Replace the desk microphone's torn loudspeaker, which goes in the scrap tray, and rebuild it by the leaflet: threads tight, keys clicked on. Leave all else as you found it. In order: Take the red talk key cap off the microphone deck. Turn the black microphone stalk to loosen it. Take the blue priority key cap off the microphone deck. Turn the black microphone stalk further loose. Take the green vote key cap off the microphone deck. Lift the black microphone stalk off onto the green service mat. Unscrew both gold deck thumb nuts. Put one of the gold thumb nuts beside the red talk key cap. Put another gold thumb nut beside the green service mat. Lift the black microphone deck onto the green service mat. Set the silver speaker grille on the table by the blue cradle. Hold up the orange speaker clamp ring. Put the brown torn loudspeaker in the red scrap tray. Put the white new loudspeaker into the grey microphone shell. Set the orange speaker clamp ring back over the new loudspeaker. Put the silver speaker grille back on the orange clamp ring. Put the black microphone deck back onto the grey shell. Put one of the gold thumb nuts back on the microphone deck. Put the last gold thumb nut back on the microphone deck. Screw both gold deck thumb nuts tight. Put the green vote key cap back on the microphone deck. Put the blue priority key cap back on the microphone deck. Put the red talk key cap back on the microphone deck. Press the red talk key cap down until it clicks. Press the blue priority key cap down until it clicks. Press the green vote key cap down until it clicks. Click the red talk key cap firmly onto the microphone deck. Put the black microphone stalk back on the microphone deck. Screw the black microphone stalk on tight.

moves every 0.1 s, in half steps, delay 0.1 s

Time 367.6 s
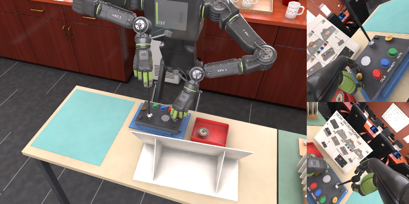C544 R493677466499600500501500400029t515525625i523569625m506569625r490541566l478539559e426618531 L528732468500600501564499577031t515477624i524431625m506430625r490460566l478461560e619666490

R498498499501420498500
R496500498501422498500 Li500499500
R497500501501422498500e500534491 Lt500501500
R497500501500420500500
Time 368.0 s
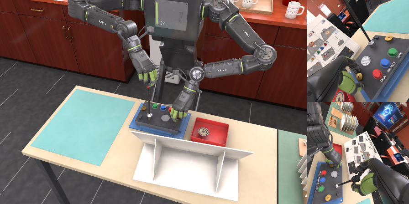C544 R493677466500600500566500425029t515525625i523569625m506569625r490541566l478539559e419626534 L528732468500600501564499577031t515476624i524431625m506430625r490460566l478461560e619666490

R499498502500418500500
R499500502500412500500
R500500500500400500500e559532450
R500500500500390500500
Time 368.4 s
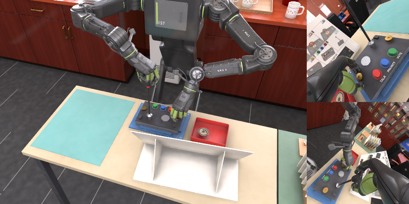C544 R492677466500600500595500469029t515525625i523569625m506569625r490541566l478539559e424634528 L528732468500600501564499577031t515476624i524430625m506430625r490460566l478461560e619666490

R502498501499386502500
R501500503499384502500t500506499i500495500m500496500e619494441 Lt501501501
R501498503499388502500
R501496503501402503500t500506500i500495500m500495500e620472466
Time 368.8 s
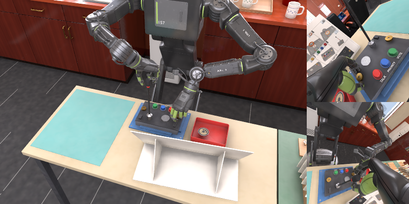C544 R493678466501600500587500549029t515525625i523569625m506568625r490541566l478539559e444636515 L528732468500600501564499577031t515477624i524430625m506430625r490460566l478461560e619666490

R500496504501442503500i500495500m500495500
Rt500503500i500495500
R494498504t500499500i500499500m500495500
Rm500495500 Lt499502500
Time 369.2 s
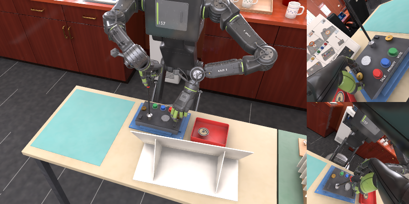C544 R493678466501600500547499588017t515530625i524562626m506562625r490541566l478539559e459633511 L528732468500600501564499577031t516476625i524430625m506430625r490460566l478461560e619666489

R496498503499500502500t500505499i500497499m500499499
Rt501510498i499494499m500497498r500500498l501500499
R496500503499508502500t501515496i499492498m500495497r500500497l501501497
R496500503499544502500t501513496m500494497
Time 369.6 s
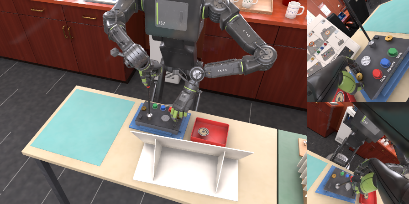C544 R493677466501600500547500588015t515531625i524561626m506561625r490541566l478539559e460633511 L528732468500600501564499577031t515476624i524430625m506430625r490460566l478461560e619667489

R496500503500582500500r500500497l501500497e413506525
R496500505498600499500t502514496i498492497m500493497r500500497l500500498
R496498505498606499500t503515495i498491497m500492497l500500498
R498498504498610499500t504517494i498490496m500490496r500500497l500500498e397490558
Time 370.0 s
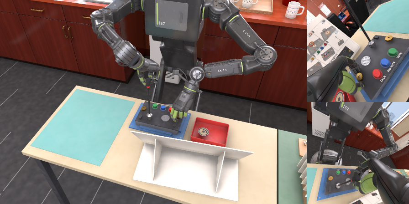C544 R493678466499600500584501554013t514533624i524560626m506561625r490541562l479539556e443634516 L528732468500600501564499577031t515476624i524430625m506430625r490460566l478461560e619667489

R498500504499610497500i498490497l500501498
R498498504499604497500r500501497l500501498e431464558
R498498504498596499500r500501497l500501498e455444549
R498500504498588499500e477430540
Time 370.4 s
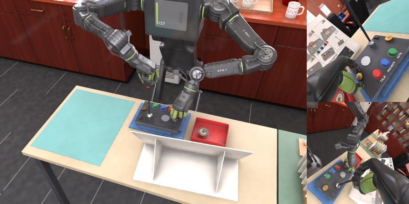C544 R493678466500600500597500477013t514533624i524560626m507561625r490541559l479540553e424629529 L528732468500600501564499577031t515476624i524430625m506430625r490460566l478461560e619667489

R498500504499578497500
R498498504500572500500t504517494r499501499l500501499
R498498504500570500500
R498500504500568500500
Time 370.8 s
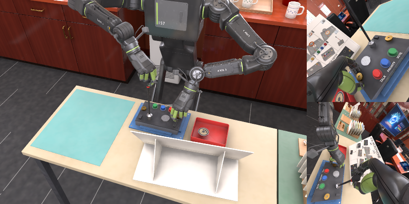C544 R493677466500600500567500426013t514533624i524561626m507561625r490542557l478541551e422614535 L528732468500600501564499577031t515476624i524430625m506430625r490460566l478461560e619667489

R498498504499568502500e529462494
R501498503499576502500e524500478
R501498503500590500500
R499498502500600500500
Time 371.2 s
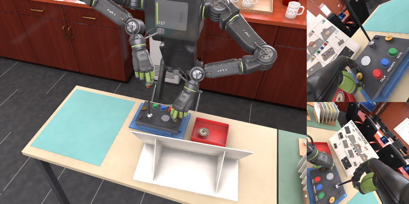C544 R493677466500600500520500402013t515533624i524560626m507561625r489542556l478542551e428606534 L528732468500600501564499577031t515476624i524430625m506430625r490460566l478461560e619666489

R502498501499606502500
R499498502499600502500t507518494m499491496r500501499 Li500501500
R499498502500578500500 Lt500502501
R498498504500550500500
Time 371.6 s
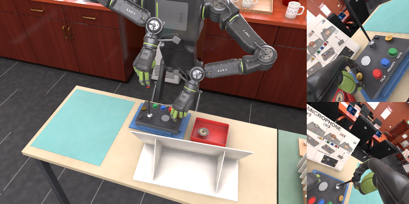C544 R494677466500600499448500415013t511533624i524559625m507561625r489542556l478542551e444603525 L528732468500600501564499577031t515476624i524430625m506430625r490460566l478461560e619667489

R498498504500524500500t511518494
hold
hold
R498498504500492500500t512518494m499490496 Lt499502500
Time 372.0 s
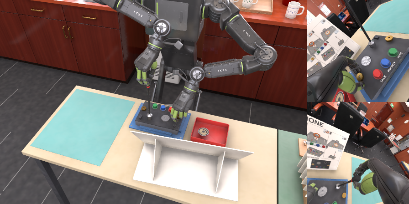C544 R494677466500600499430500429012t511533624i524559625m507562625r490543556l478542551e449604523 L528732468500600501564499577031t515476625i524431625m506430625r490460566l478461560e619666489

R498500504502486501500t509514496i498494497m499492497
R498500504502486501500t503505499i499498499m500497499e493496506
R496500503500490500500t499499500i500501500m500501500
Rt499497500i500503500m501503500
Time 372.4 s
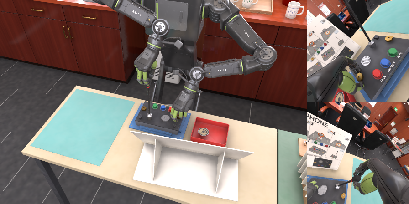C544 R494677466500600500435500424013t513532624i524559625m506562625r490543556l478542551e448603524 L528732468500600501564499577031t515476625i524431625m506430625r490460566l478461560e619667489

Rt499495500i500505500m500505500
Rt501493500i500509500m500508500r500498504l501498504
Rt502495500m500505500r500499504l500499503 Lt500502500
R501498503i500504500m500502500r500498507l501498506
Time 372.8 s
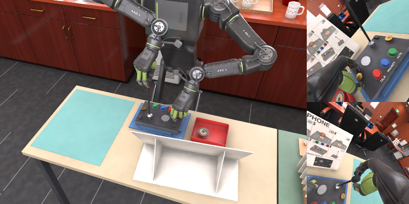C544 R493677466500600500437500422021t512528624i524564625m507565625r490543556l478542551e447603524 L528732468500600501564499577031t515476625i524431625m506430625r490460566l478461560e619667489

Rt502500500r500500504
Rr500500503l500500503
Rr500500502l500500502
R498496504r500500502 L501500503
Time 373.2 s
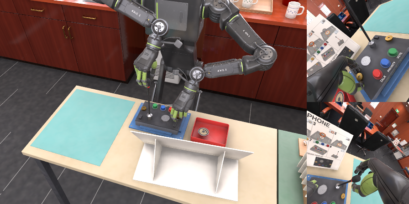C544 R494677466500600500437500422029t515525624i524569625m507569625r490541563l478540557e447603524 L528732468500600501564499577031t515476624i524431625m506430625r490460566l478461560e619667489

R498486504 L501488503
R498472504r500500501l501500501 L503470504
R498456504500498500500r500499501 L512446503500502500500t500499500
R494448508500496500500t500494500i500505500m500505500 L523430502500504500500t500503500i500495500m500496500
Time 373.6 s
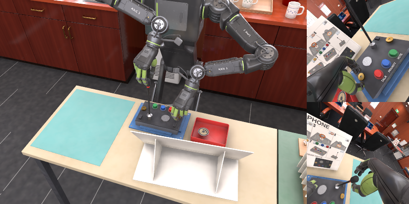C544 R493674466500600500437500422029t515525624i524569625m507569625r490541565l479539559e447602525 L529729468500600502564499577032t515478624i524431625m506430625r490460566l478461560e620665489

R479454521500488500500r500499501 L548424501498506499500
R462466537500480500500 L571430500500510500500
R447480555501468498500m500502500e418490561 L586446501500512500500
R433492568501460498500e399502578 L593464500500514500500
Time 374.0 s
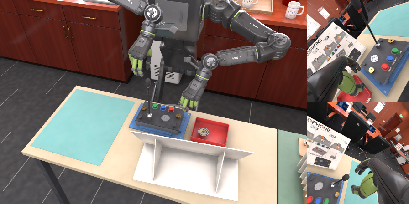C544 R488665471500600500447500415040t515519624i524574625m507574625r490540566l479539559e440598531 L541713468500600501568500573039t515480624i524426625m506426625r490460566l478461560e631655495

R421498578500454500500e386520596 L589482500500514500500
R416498584500450500500e383536615 L580494498500512500500
R416500584500448500500e391552632 L561498498501508498500
R418500580500450500500e408564638 L540498499501506498500
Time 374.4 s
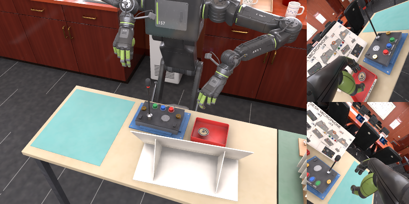C544 R471665488500600500480500402040t515519624i524574625m507574625r490540566l479539559e416602553 L560710467500600501575500567039t515480624i524426625m506426625r490460566l478461560e646646511

R425500575502454501500e431568631 L521498501
R437498563502460501500
R454498547502470501500
R470498530500482500500 L500500500
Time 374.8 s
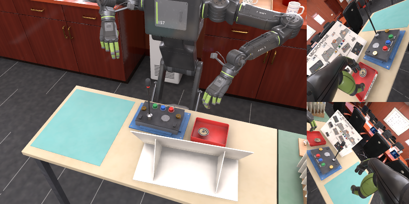C544 R456665503500600499512499401040t515519624i524574625m507574625r490540566l479539559e400616581 L564710467500600501576499565039t515481624i524426625m506426625r490460566l478461560e649643516

R486498516500492500500
hold
hold
hold
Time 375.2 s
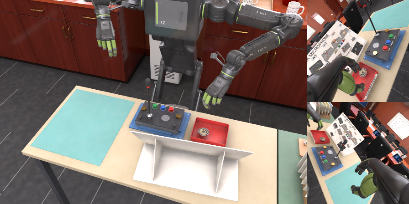C544 R453665506500600499518499402040t515519624i524574625m507574625r490540566l479539559e398621588 L564710467500600501576499565039t515481624i524426625m506426625r490460566l478461560e649644515

hold
hold
hold
hold
